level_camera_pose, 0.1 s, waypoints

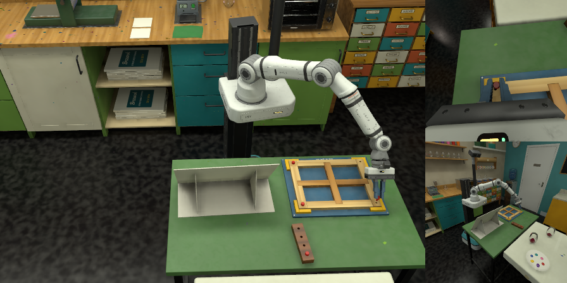R 693 1387 1086, 0 77 -64, -100 -1 -1, 14. Base. Camera 1470, -1 70 72, 100 1 0
R673847521500577436400499499014 B500500500

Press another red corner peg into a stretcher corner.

R674849522501577436400499498000 B499500501
